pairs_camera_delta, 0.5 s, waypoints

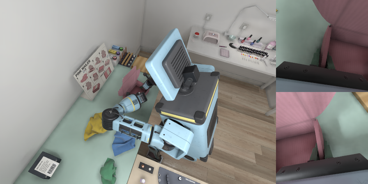R 35 -52 1272, -52 22 83, 54 -66 52, 14. L -77 89 1168, -49 22 84, 55 -67 50, 16. Base. Camera 1037, 8 -56 -82

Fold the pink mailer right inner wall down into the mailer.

R: position x=+0 y=+1 z=+4 rotation rx=+0.2 ry=-0.2 rz=+0.1 grip=-7 | L: position x=-3 y=+4 z=+5 rotation rx=+0.4 ry=-0.7 rz=+0.6 | base forward=+0 left=+0 turn_left=+0.0
